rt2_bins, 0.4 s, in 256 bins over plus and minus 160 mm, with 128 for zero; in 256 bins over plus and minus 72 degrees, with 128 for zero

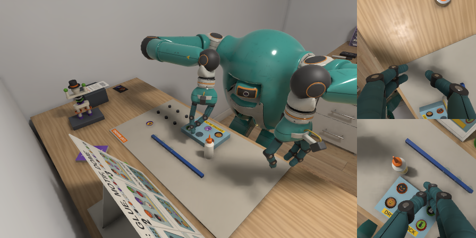R 450 32 85, 29 13 -95, 65 -76 10, 0, tips 0 24 139, 12 23 156, -12 24 156. L 428 319 117, 0 0 -100, 89 -45 0, 34, tips 0 26 146, 12 -25 147, -12 -25 147. Base. Camera 880 443 557, -51 -63 -59, -75 66 -5

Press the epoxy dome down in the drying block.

0 135 126 99 132 129 128 255 128 128 128 128 128 128 128 128 128 128 128 128 128 128 128 185 128 128 128 128 128 128 128 128 128 128 128 128
